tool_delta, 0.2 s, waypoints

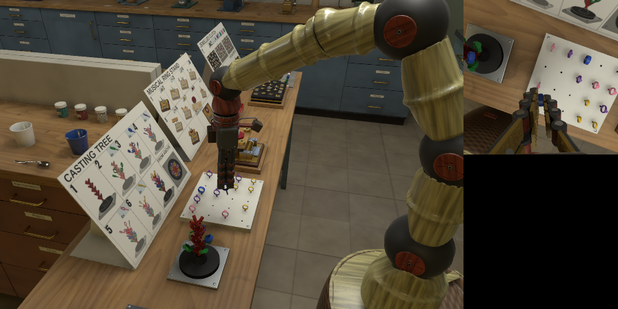R -17 610 798, -2 100 -6, -15 6 99, 7. Base. Camera 1594, 0 55 84, 100 0 0

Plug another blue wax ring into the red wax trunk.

R540480488518486465493 B501500501
